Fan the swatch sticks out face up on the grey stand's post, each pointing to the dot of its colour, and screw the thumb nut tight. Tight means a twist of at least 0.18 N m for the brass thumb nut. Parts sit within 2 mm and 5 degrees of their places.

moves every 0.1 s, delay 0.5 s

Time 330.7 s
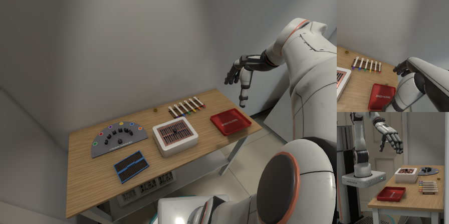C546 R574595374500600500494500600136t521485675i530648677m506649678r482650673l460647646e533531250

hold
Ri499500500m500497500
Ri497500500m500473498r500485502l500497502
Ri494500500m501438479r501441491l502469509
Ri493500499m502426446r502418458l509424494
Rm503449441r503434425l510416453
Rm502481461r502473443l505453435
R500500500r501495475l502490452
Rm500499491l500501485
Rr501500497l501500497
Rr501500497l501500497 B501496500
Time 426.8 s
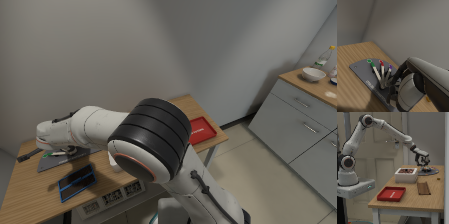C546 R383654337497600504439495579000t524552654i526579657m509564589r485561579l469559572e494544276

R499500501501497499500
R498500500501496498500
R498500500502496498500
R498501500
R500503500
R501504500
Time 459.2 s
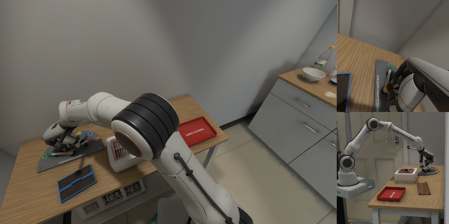C546 R375657336497600500400497509020t521536655i524593657m509562605r486557594l470556585e490551288

R502500525t499499500
R508499531
R495500523i499494498
R473500511i500492497
R474500494i500498499
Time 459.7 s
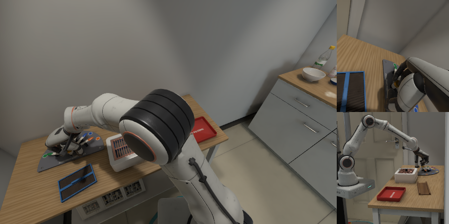C546 R382657331496600500400496509016t525541655i525594657m509562605r486557594l470556585e496545284

R493499482i500500501
R500497476i500501501
R494498473
R499500480t507504499
R511499494t506508498
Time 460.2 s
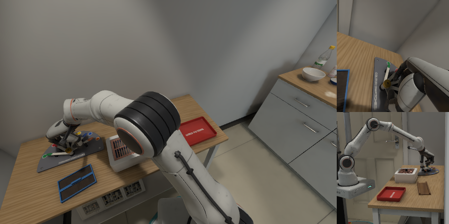C546 R375658340497600500400497509017t524539655i524593656m509562605r486557594l470556585e491551289

R515498507t502504499
R510499514t499500500
R504500511
hold
hold
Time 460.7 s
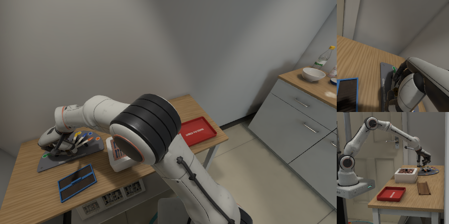C546 R375658330497600501400497509019t525538655i524594657m509562605r486557594l470556585e491549286

R501498499
hold
hold
R501499500t500504500i500495499
hold
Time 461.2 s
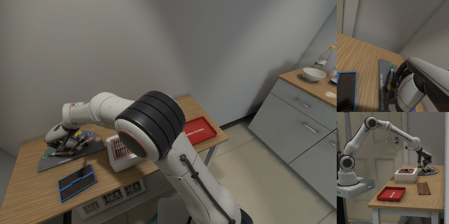C546 R378658335497600500400497509017t524539654i524594657m509562605r486557594l470556585e493548287

Rt500504500i501495500
Ri501495500
Rt500502500i500501500
Rt500502500i500501499
Rt500503500
Rt500502498i500494498m500500499r500500499l500500499
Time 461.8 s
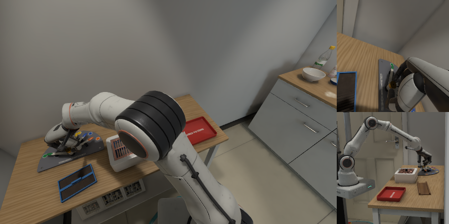C546 R378658335497600500400497509013t524542655i524591656m509562605r486557594l470556585e493548287

Rt501507496i502489496m500500496r500500496l500500496
Rt502513494i503484493m500499495l501500496
R501498499500503501500m500500495r500500496l501501496
R501498499500510500500t501513495i502485494m500500495r500500496l501501496
R501499499500516500500m500500496r500501496
R502499499500517500500m500500496r500501496l500501497
R502499499501517500500t504514494m500500496r500501496l500501497
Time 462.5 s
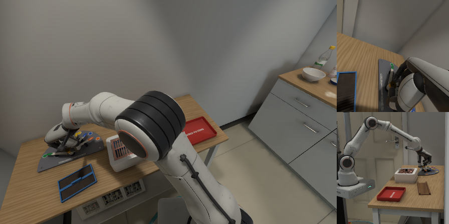C546 R378658335497600500400497509007t525546654i525588656m509562602r486557591l469556582e493548287

R502499499501516500500m500500496r500501496l500501497
R502499500501515500500m500501496r500501497l500501497
R502500500501515500500
R502499499500515500500m500502498r500502498l500501498
R502499499500515500500
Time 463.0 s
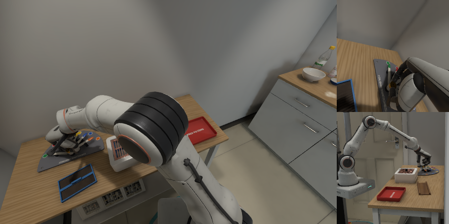C546 R378658335497600500405497532006t522547654i525587656m509562595r486557585l469558577e494546284

R502500499501517499500
R502499499501519499500m500500499r499502499
R501499499501520500500
R501499499501519500500
R501499499500519500500
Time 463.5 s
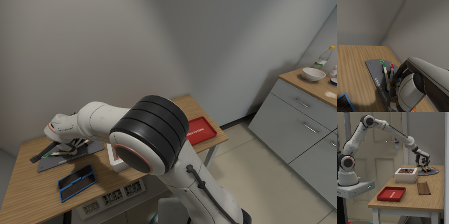C546 R378657334497600501418497557007t522547654i525587656m509564590r486559580l469559573e494545279

R501499499500520499500
R502499499500520499500
R501499499500518499500
R501499499500515500500t508514494i502487494
R501499499501510500500
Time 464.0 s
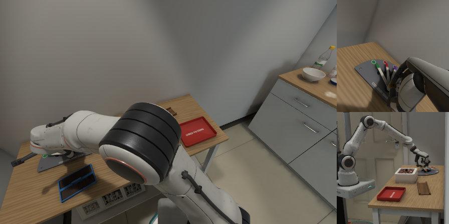C546 R378657334497600502442496581007t521547654i525587656m509564589r486561579l469560572e491546276

R501499499501507499500
R501499499500507499500
R501500499500507500500
R501500499500507500500
R501499500500500500500
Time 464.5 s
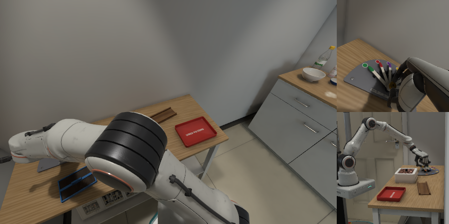C546 R379657334498600503469497595008t520546654i525587656m509564589r486561579l469560572e485549274

Rt510515493
hold
hold
hold
Rt509514494i502488495
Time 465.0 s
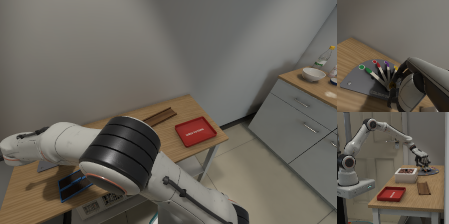C546 R379657334499600503479497598008t520546654i525587656m509564589r486561579l469560572e483551274

Rt505507498i501494498
Rt500499500i500499500
Ri500501500
Rt500499500i499502500
Rt501498500i500502500
Rt501497500i500503500
Rt501496500i500504499
Rm500499502r500499501l500499501
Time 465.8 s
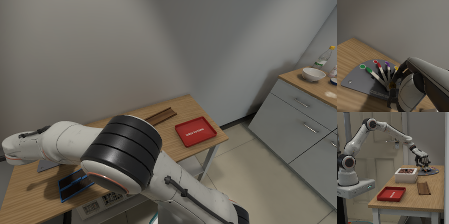C546 R379657334499600503476497597009t520545654i525587657m509564589r486561579l469560572e483551274

Rt502499500m500499508r500498506l501498505
Rm500499508r500498505l502496506
Rt502500500i499500501m500500509r500498509l501499505
Rt502500500m500500508l500500505
Rm500499507r500499507l500500504
Rm500500503r500500503
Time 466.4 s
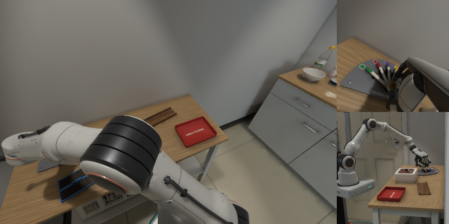C546 R379657334499600503477497597016t521541654i525593656m509564589r486561580l468559572e483551274

Rm500500502r500500502l501500502
Rr500500501l501500502
hold
R501499500l500499501
hold
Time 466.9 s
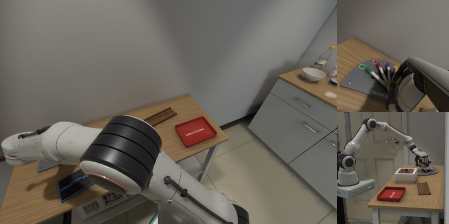C546 R379657334499600503477497597016t524540654i524593657m509562604r486557591l469557581e483551274

hold
R501491500t500496500i500503499
R501482500
R502472499i500502500
R505467496
R510459492
R516457487
R521461483
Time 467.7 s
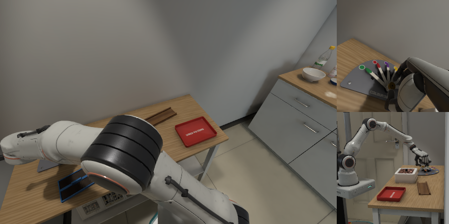C546 R379655334499600503477497597019t524538654i524595656m509562605r486557594l469555584e484551274

R523470481
R521478483
R517485487
R510493493
R504498498
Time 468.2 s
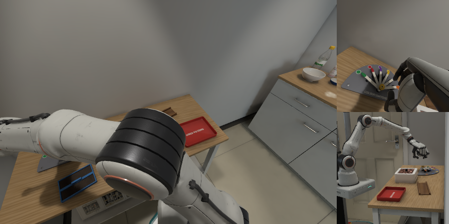C546 R384635330498600504477496597021t524536654i524596656m509562605r486557594l469555584e492544271

hold
hold
hold
hold
hold
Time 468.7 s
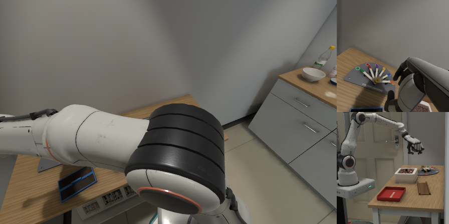C546 R392626324499600504477496597021t524536654i524596656m509562605r486557594l469555584e503537266

hold
hold
hold
hold
hold
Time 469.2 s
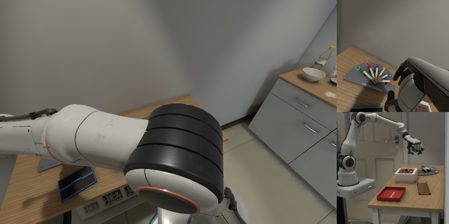C546 R392626324499600503477497597021t524536654i524596656m509562605r486557594l469555584e503538266

hold
hold
hold
hold
hold
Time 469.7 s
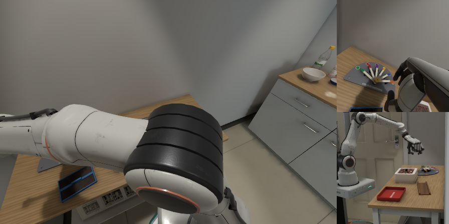C546 R392626324499600503477497597021t524536654i524596656m509562605r486557594l469555584e503538266

done
